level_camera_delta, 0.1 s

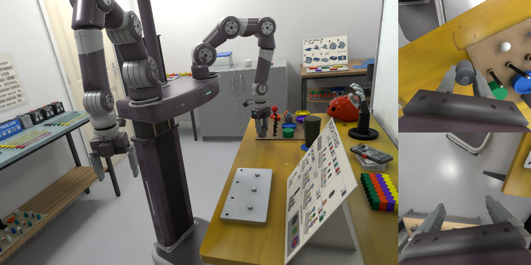R -293 382 707, 0 100 -1, 100 0 1, 94. L 256 553 1316, 1 100 1, 79 -1 61, 40. Base. Camera 1364, -5 37 93, 99 13 0

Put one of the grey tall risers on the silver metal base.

R500500500500500500500 L486495448499490500490 B500500500
